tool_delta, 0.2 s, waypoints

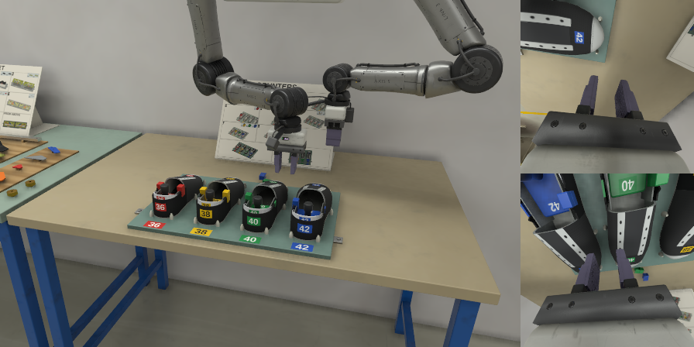R 75 407 995, 0 100 -2, -97 0 24, 30. L 216 362 1100, 0 100 1, 25 -1 97, 30. Base. Camera 538, 1 39 92, 100 -2 0

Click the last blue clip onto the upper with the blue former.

R451524500500499500500 L500500500500500500500
